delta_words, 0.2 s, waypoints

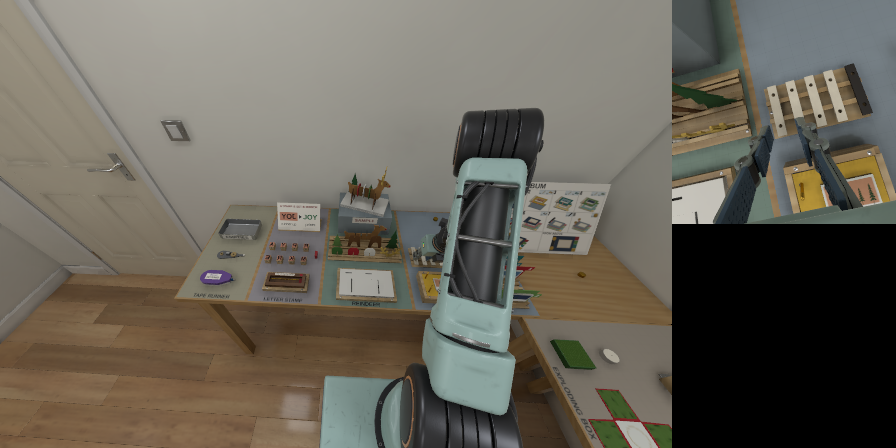R 339 709 531, 2 91 41, 100 0 -5, 36. Base. Camera 780, 0 71 71, 100 0 0

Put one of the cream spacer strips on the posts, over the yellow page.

R left 5 down 3 away 6 tipaway 6 B500500500
